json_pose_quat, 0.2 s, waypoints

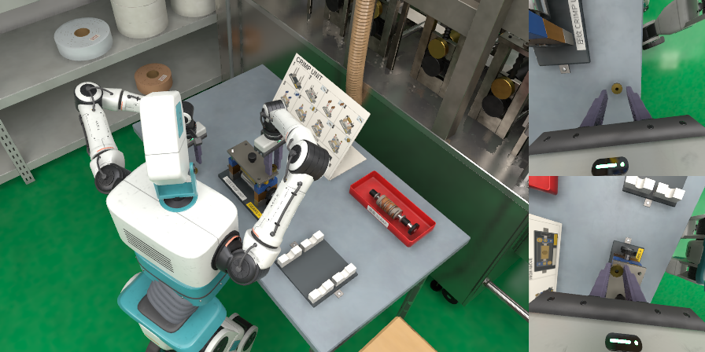R 454 -46 176, 0 0 -100, -98 21 0, 29. L 389 268 52, 0 0 -100, -97 23 0, 45. Base. Camera -440 -624 1422, 53 36 -77, 57 -82 0
{"right": {"position": [0.454, -0.046, 0.176], "rotation": [0.000, 0.627, -0.779, -0.001], "gripper": 0.029}, "left": {"position": [0.389, 0.268, 0.052], "rotation": [0.000, 0.621, -0.784, 0.002], "gripper": 0.045}, "base": [0.000, 0.000, 0.000]}

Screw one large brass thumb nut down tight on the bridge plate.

{"right": {"position": [0.454, -0.046, 0.178], "rotation": [0.000, 0.628, -0.778, 0.000], "gripper": 0.044}}
